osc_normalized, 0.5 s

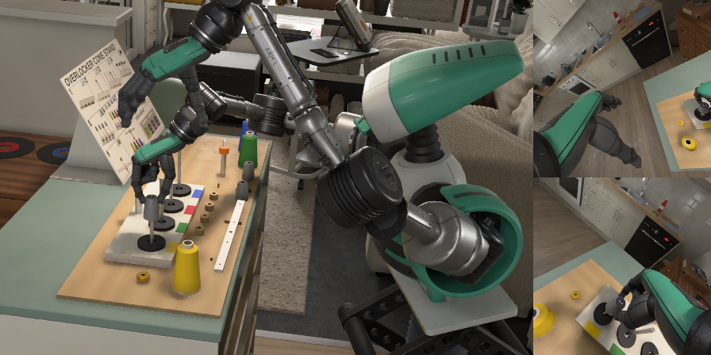R 605 -85 1001, 1 15 -99, 100 -2 1, 10, tips 15 30 124, 15 63 125, 6 45 63, -10 43 55, -22 42 51. L 584 121 1251, 0 0 -100, -100 0 0, 96, tips 15 12 123, 21 -106 124, 4 -106 125, -13 -107 122, -28 -104 102. Base. Camera 602 1126 1627, -17 -89 -43, -99 15 8

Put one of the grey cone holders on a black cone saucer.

[0.001, -0.001, -0.310, 0.000, 0.000, 0.000, 1.00, 0.010, 0.002, 0.001, 0.000, 0.000, 0.000, 0.000, 0.000, 0.000, 0.000, 0.000, 0.000, 0.000, 0.000, 0.000, 0.000, 0.000, 0.000, 0.000, 0.000, 0.000, -1.00, 0.000, 0.000, 0.000, 0.000, 0.000, 0.000, 0.000, 0.000, 0.000, 0.000, 0.000, 0.000, 0.000, 0.000, 0.000, 0.000, 0.000, 0.000]
